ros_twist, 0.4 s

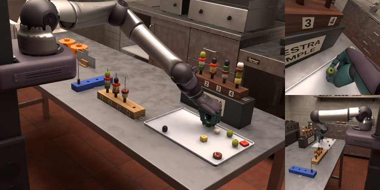R 596 -270 21, 17 12 -98, 59 -81 0, 9, tips 15 29 125, 16 62 126, 7 44 74, -10 41 66, -22 39 59. Base. Camera -319 -1090 657, 54 74 -41, 82 -57 5

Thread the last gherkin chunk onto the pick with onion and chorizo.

twist: {linear: {x: -0.003, y: 0.003, z: 0.044}, angular: {x: 0.00, y: 0.00, z: 0.00}}
gripper: {position: 0.000}
thumb: {thumb_x: 0.001, thumb_y: 0.009, thumb_z: -0.001}
index: {index_x: 0.000, index_y: -0.005, index_z: -0.001}
middle: {middle_x: 0.000, middle_y: 0.000, middle_z: -0.010}
ring: {ring_x: 0.000, ring_y: 0.000, ring_z: -0.007}
little: {little_x: 0.001, little_y: 0.002, little_z: -0.006}
cmd_vel: {linear: {x: 0.000, y: 0.000}, angular: {z: 0.000}}
